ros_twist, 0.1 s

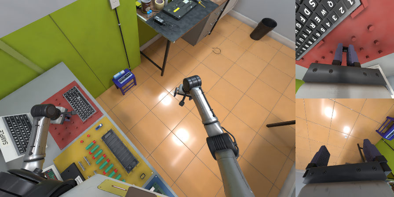R 565 -139 58, 0 0 -100, 0 100 0, 94. L 222 561 39, -1 0 -100, -98 -18 1, 15. Camera 214 14 772, 35 9 -93, 26 -97 0

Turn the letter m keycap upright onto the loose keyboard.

right_twist: {linear: {x: 0.000, y: 0.000, z: 0.000}, angular: {x: 0.00, y: 0.00, z: 0.00}}
right_gripper: {position: 0.094}
left_twist: {linear: {x: 0.274, y: 0.024, z: 0.008}, angular: {x: 0.01, y: 0.03, z: 1.29}}
left_gripper: {position: 0.009}
